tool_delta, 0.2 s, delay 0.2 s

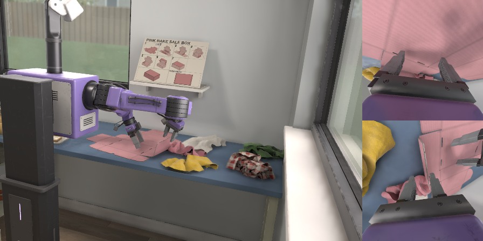R -28 514 1602, -24 91 33, -81 -38 44, 37. L -195 595 1704, 44 90 0, 7 -3 100, 88. Base. Camera 629, 2 25 97, 100 -7 0

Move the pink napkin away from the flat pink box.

R504514526516504499494 L573524462508530528506 B500500500
